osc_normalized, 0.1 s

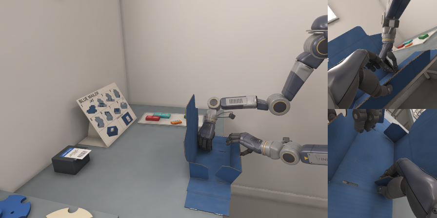R 518 -95 816, 1 1 -100, 24 97 1, 0, tips 11 36 125, 20 48 124, 4 48 123, -12 47 121, -23 47 108. L 393 -32 881, 57 -37 -73, -65 34 -68, 53, tips 16 -12 125, 21 -79 125, 4 -82 125, -12 -80 122, -27 -81 110. Base. Camera 482 865 1388, 25 -90 -35, -97 -26 -3

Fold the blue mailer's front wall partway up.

[0.003, 0.000, -0.002, 0.000, 0.000, 0.000, 1.00, 0.000, 0.000, 0.000, 0.000, 0.000, 0.000, 0.000, 0.000, 0.000, 0.000, 0.000, 0.000, 0.000, 0.000, 0.000, -0.058, -0.006, -0.023, 0.000, 0.000, 0.000, 0.54, 0.000, 0.043, 0.015, 0.000, -0.029, 0.005, 0.000, -0.019, 0.005, 0.000, -0.014, 0.000, -0.001, -0.014, -0.007, 0.000, 0.000, 0.000]
